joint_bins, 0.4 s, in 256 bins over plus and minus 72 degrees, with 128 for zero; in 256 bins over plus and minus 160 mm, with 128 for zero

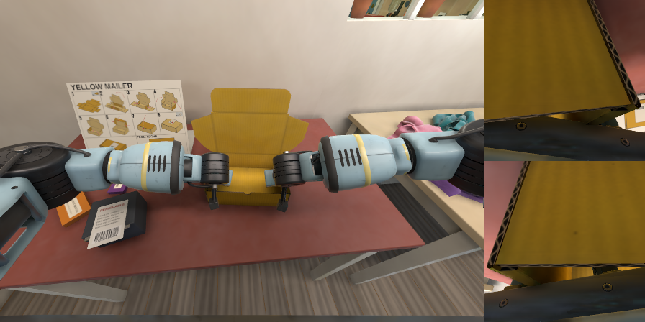R joints 123 28 -114 108 53 -74 88, 557 -140 26, 50 -15 -86, 0 99 -17, 46. L joints 112 23 -102 102 -133 87 -102, 567 109 27, 51 21 -83, 4 96 27, 46. Torso joints 370. Base. Head 0 46. Camera 204 -1 493, 70 0 -72, 0 -100 0

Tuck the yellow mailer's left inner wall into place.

128 128 128 128 128 128 128 108 128 130 130 129 130 125 129 106 128 128 128 128 128 128
